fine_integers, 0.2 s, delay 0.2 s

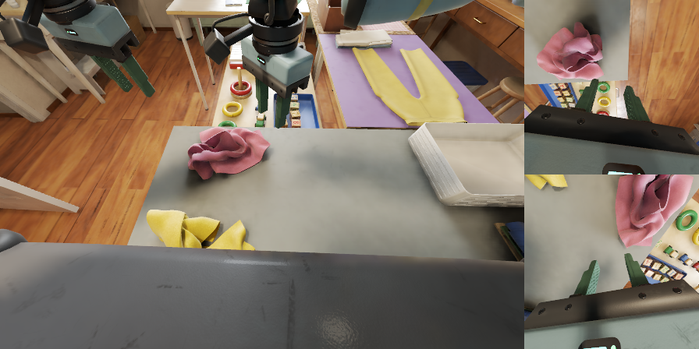R 487 -6 189, 0 -1 -100, 77 64 -1, 45. L 523 267 216, 12 -5 -99, 29 96 -1, 45. Base. Camera 202 2 428, 51 2 -86, 4 -100 0
48675,-595,18857,13322,28439,-102,4483,52311,26697,21640,4340,29871,-466,4524,0,0,0

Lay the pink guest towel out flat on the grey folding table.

48560,1492,17771,17451,26124,-114,4483,53160,27216,21515,4914,29964,-449,4524,0,-12,-1
